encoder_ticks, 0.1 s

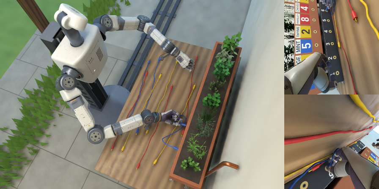R joints 46 32 -62 86 23 -29 -77, 711 -114 36, 98 -9 -16, -1 84 -54, 8, tips 16 40 125, 23 65 126, 6 60 125, -10 40 66, -21 39 60. L joints 34 46 -37 105 24 -55 -23, 649 296 90, 57 48 -67, -65 76 0, 16, tips 17 -25 107, 17 -69 108, 6 -43 74, -10 -40 66, -21 -39 60. Torso joints 661. Base. Camera 799 -553 1422, -26 35 -90, 91 40 -10
2566,2416,1340,3031,2307,1713,1170,8,16,40,125,23,65,126,6,60,125,-10,40,66,-21,39,60,2432,2577,1632,3243,2322,1422,1789,16,17,-25,107,17,-69,108,6,-43,74,-10,-40,66,-21,-39,60,661,0,0,2048

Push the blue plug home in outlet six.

2568,2414,1340,3031,2307,1710,1170,3,15,45,125,23,65,126,6,60,125,-11,40,66,-21,39,59,2432,2577,1632,3242,2322,1422,1788,16,17,-25,107,17,-68,108,6,-43,75,-10,-40,65,-21,-39,60,661,0,0,2048
